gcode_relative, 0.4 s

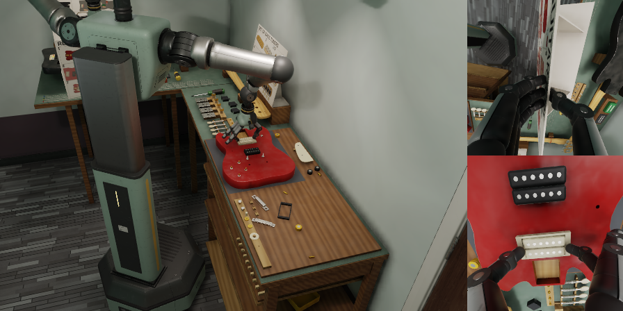R 308 -407 73, 0 1 -100, -58 82 1, 64, tips 0 -41 138, 23 99 132, 0 40 140, -23 102 129. L 432 415 402, 6 5 -100, 72 69 8, 0, tips 0 9 144, 23 -6 146, 0 -6 146, -23 -6 146. Base. Camera -1222 -852 1122, 77 25 -59, 33 -94 2

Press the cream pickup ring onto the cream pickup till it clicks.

T1 G91 G1 X0.3 Y0.7 Z-3.9 A0.0 B0.0 C0.0 S63.5
T1 M100 (index) 0.0 -1.1 1.3
T2 G91 G1 X0.4 Y0.7 Z-0.4
